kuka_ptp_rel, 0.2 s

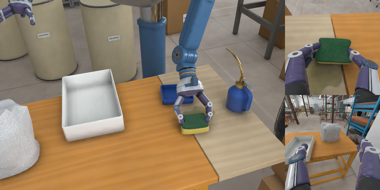R joints 151 44 121 117 -39 -98, 630 -235 1124, 84 51 -18, 53 -84 9, 126, tips 0 -75 146, 12 74 147, -12 74 147. L joints 123 43 101 15 41 60, 608 525 887, 65 45 -61, 57 -82 0, 69, tips 0 46 146, 12 -39 147, -12 -42 147. Torso joints 755. Camera 1258 711 1537, -67 -40 -63, -48 88 -5

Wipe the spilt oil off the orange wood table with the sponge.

R: PTP_REL {A1 0.00, A2 0.05, A3 -0.03, A4 -0.06, A5 0.03, A6 0.03}
L: PTP_REL {A1 1.03, A2 2.87, A3 1.03, A4 3.30, A5 2.87, A6 -2.50}
L: GRIP(52.1)
L: SET_thumb({thumb_x 0.0, thumb_y -6.4, thumb_z -1.0})
L: SET_index({index_x 0.0, index_y 4.6, index_z -1.0})
L: SET_middle({middle_x 0.0, middle_y 3.7, middle_z -0.8})
